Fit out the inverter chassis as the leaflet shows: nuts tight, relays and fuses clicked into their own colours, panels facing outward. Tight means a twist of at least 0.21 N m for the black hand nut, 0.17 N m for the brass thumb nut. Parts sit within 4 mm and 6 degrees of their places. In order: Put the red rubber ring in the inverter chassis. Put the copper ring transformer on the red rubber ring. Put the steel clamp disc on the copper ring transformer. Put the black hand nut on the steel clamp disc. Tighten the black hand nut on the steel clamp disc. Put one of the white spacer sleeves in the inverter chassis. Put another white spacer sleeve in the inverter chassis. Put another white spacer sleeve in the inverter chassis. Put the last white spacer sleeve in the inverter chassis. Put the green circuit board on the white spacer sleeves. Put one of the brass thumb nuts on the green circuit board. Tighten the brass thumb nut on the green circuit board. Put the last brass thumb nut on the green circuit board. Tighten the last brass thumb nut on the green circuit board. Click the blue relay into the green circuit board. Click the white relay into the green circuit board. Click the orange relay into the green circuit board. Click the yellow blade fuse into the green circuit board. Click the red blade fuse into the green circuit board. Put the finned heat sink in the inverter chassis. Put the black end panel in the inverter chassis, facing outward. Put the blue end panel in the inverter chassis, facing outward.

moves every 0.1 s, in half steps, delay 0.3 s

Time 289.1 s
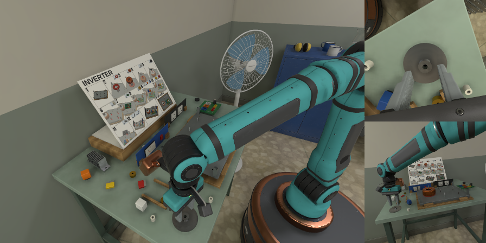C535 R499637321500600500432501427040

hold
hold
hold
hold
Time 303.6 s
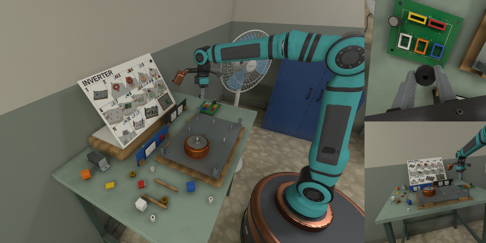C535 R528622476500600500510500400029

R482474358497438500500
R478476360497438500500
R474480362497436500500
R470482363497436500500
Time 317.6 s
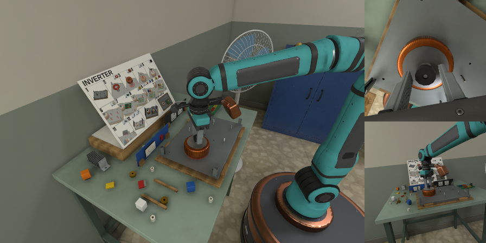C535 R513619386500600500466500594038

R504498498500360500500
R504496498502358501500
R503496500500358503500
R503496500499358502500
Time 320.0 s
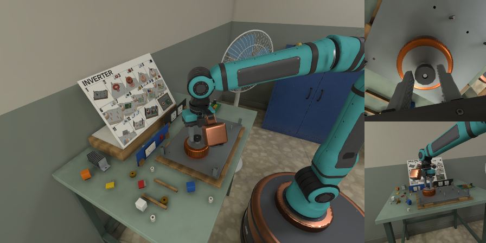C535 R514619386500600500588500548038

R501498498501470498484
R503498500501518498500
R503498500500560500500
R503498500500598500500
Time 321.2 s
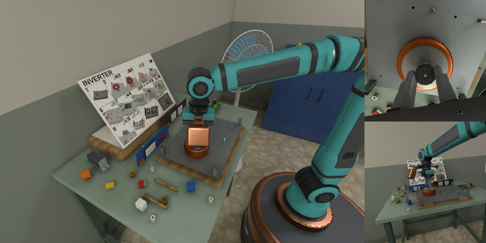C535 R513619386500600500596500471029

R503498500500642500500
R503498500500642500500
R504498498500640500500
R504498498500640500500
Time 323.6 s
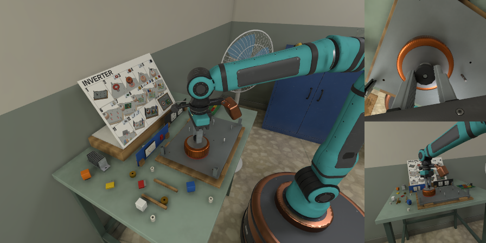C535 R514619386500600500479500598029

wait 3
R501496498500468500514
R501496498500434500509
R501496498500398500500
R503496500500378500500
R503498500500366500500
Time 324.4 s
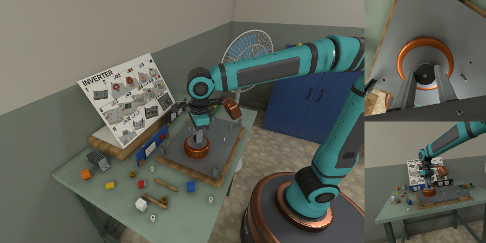C535 R514619386500600500472500596043

R503498500502360501500
R503498500500358503500
R503496500500358503500
R503496500500358500500
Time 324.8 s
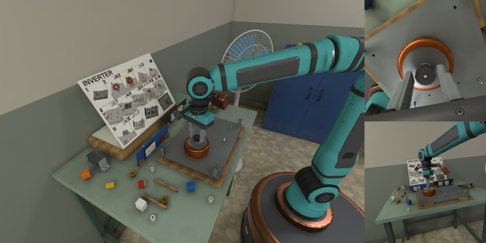C535 R513619386501600500417501555038

R503496500500358500500
R503498500500358500500
R503498500499358502500
R503498500499360502500
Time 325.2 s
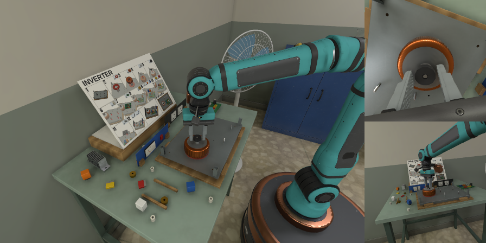C535 R513619386501600500403501476038

R503498500499360502500
R503496500499360502500
R503496500499358502500
R503496500499358502500
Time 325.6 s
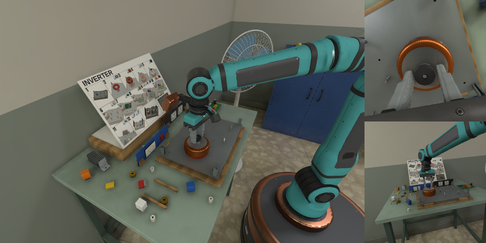C535 R513619386501600500452500412038

R503498500499358502500
R503498500500358500500
R503498500500358500500
R503496500500358500500
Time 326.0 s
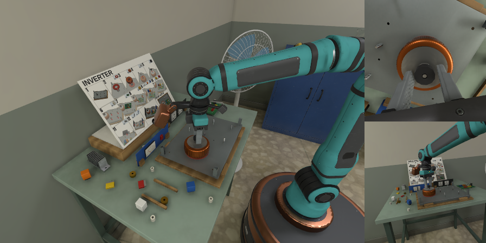C535 R513619386500600500532500405038

R502496501500360500500
R502496501500360500500
R502498501498360499500
R503498500498358499500
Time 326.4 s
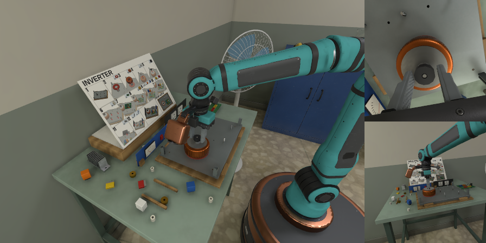C535 R514619386500600500591500459038

R503498500500360500500
R503498500500374500500
R503498500500394500500
R501498498501430498500
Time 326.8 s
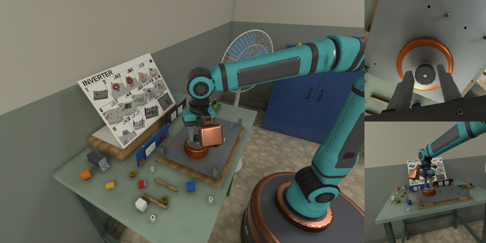C535 R513619386500600500592500539038

R501498498501470498484
R503498500500518500500
R503498500500560500500
R503498500500598500500
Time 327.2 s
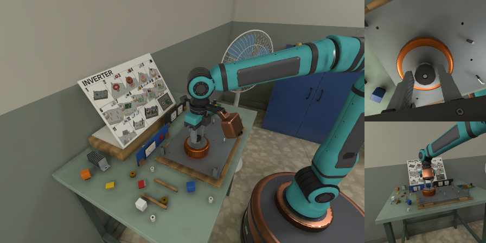C535 R513619386500600500556500583038

R503498500500622500500
R503498500500636500500
R503498500500640500504
R503498500500642500500
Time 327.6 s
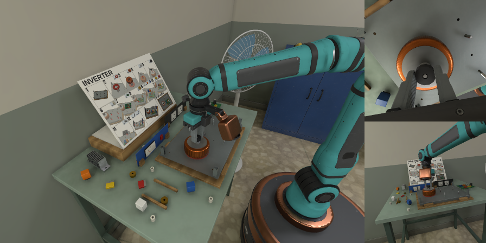C535 R514619386500600500581500558029

R503498500500642500500
R503498500500642500500
R503498500500642500500
R503498500500642500500
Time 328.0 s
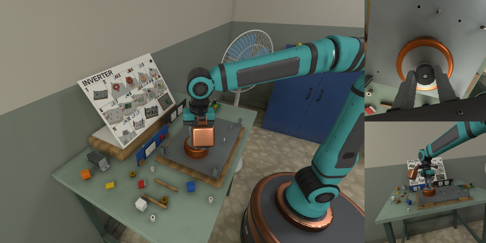C535 R513619386500600500598500481029

R503498500500642500500
R503498500500642500500
R503498500500642500500
R503498500500642500500
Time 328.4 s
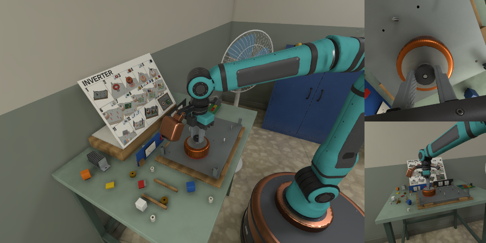C535 R513619386500600500552500415029

R503498500500640500500
R503498500500640500500
R503498500500642500500
R503498500500642500500
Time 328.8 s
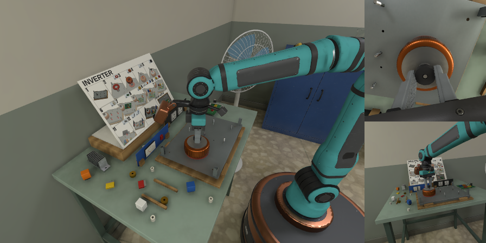C535 R513619386500600500473500404029

R503498500500642500500
R503498500500642500500
R501498498500642500500
R501498498500642500500
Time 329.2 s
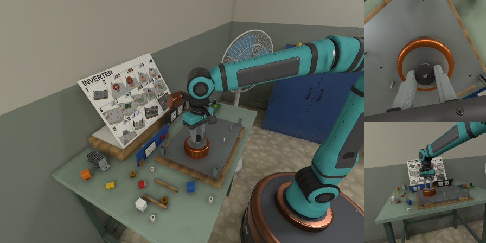C535 R513619386500600500411500454029

R501496498500640500500
R501496498500640500500
R503496500500638500500
R503496500500626500500
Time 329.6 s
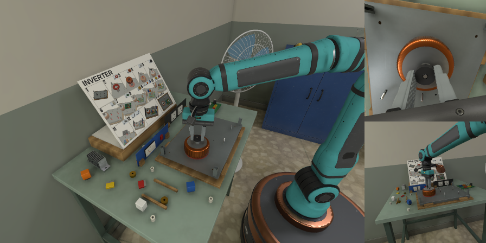C535 R513619386500600500406500535029

R503496500500608500500
R501496498500570500500
R501496498500536500500
hold
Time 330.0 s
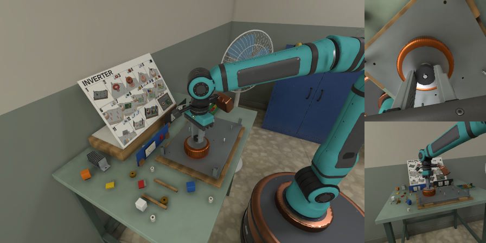C535 R514619386500600500457500590029

hold
hold
hold
R503498500500500500500
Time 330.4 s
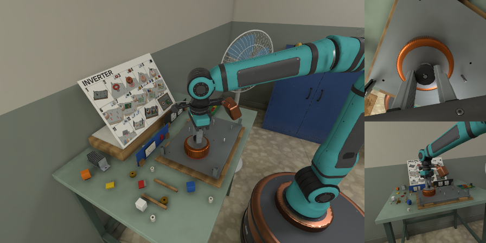C535 R514619386500600500479500598029

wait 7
R503496500500468500515
R501496498500436500509
R501496498500400500500
R503498500500378500500
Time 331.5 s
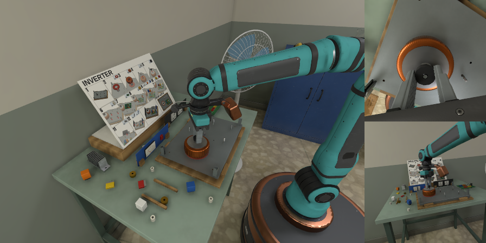C535 R514619386500600500476500597039

R503498500500364500500
R503498500502360501500
R503496500502358501500
R503496500502358501500
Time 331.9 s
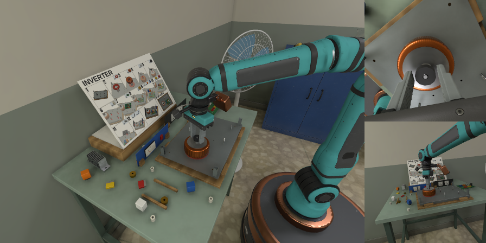C535 R513619386500600499423501563038

R503496500500358500500
R503498500500358500500
R503498500499358502500
R503498500499358502500
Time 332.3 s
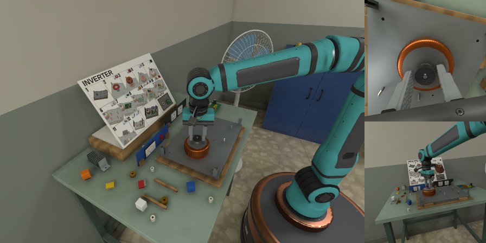C535 R513619386501600500401501486038

R503496500499360502500
R503496500499360502500
R503496500499360502500
R503498500499358502500
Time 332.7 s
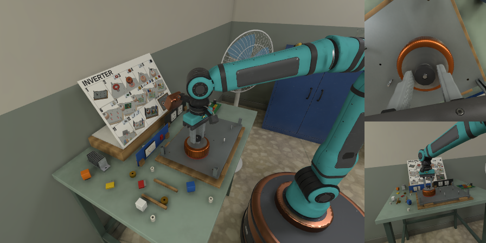C535 R513619386501600500443500418038

R503498500499358502500
R503498500500358500500
R503496500500358500500
R503496500500358500500
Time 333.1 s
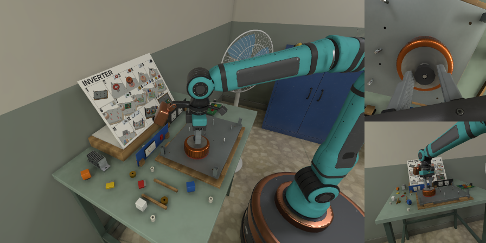C535 R513619386500600500522500402038

R503498500499358502500
R503498500500360500500
R502498501500360500500
R502496501500360500500
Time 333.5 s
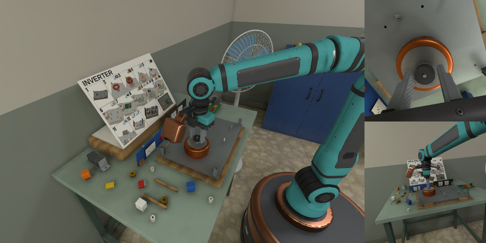C535 R514619386500600500587500450038

R503498500498358499500
R503498500498360499500
R503498500501374498500
R503498500501394498500
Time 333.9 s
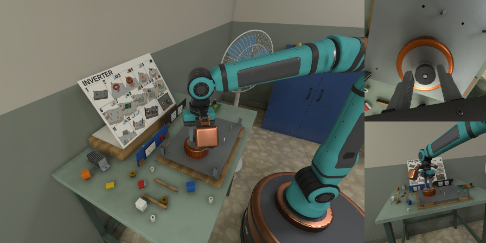C535 R513619386499600500596501529038

R503498500501430498500
R501498498500470500480
R501498498500518500500
R503498500500560500500
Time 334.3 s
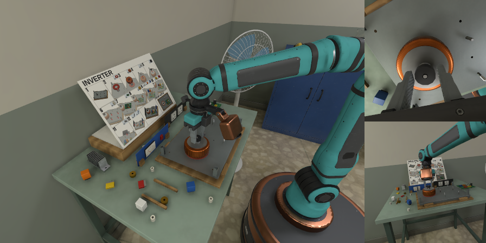C535 R514619386500600500559500581038

R503498500500596500500
R503498500500622500500
R503498500500634500500
R503498500500640500500
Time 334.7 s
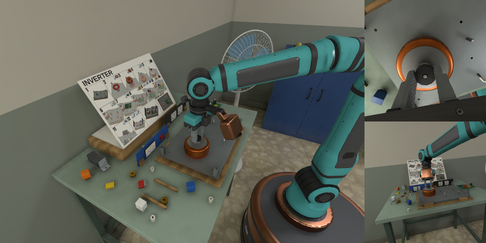C535 R514619386500600500576500566029

R503498500500640500500
R503498500500640500500
R503498500500640500500
R503498500500640500500
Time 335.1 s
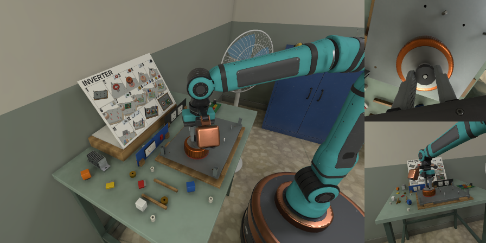C535 R513619386500600500600500492029

R503498500500640500500
R503498500500640500500
R503498500500640500500
R503496500500640500500
